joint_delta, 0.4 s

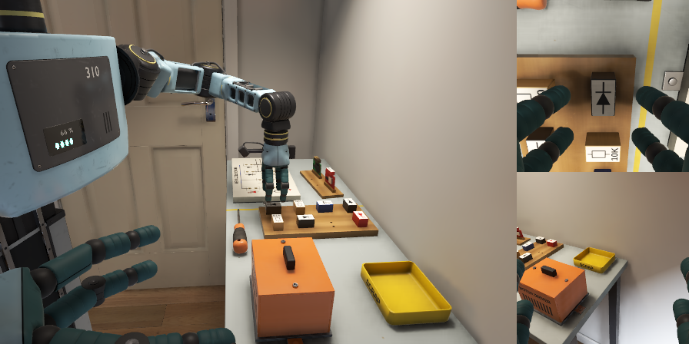R joints -12 5 45 140 -89 89 -133, 383 -258 256, 69 71 -17, 71 -70 -2, 112, tips 19 -66 131, 19 66 131, -19 66 131, -19 -66 131. L joints 53 78 -64 122 78 -86 -31, 384 314 80, 0 1 -100, -28 96 1, 47, tips 19 32 131, 19 -32 131, -19 -32 131, -19 32 131. Torso joints 704. Base. Camera 481 -428 435, -17 91 -37, 98 19 1

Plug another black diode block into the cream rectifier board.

L492499495498492513500493t500495500i500505500m500505500r500495500 B500500500
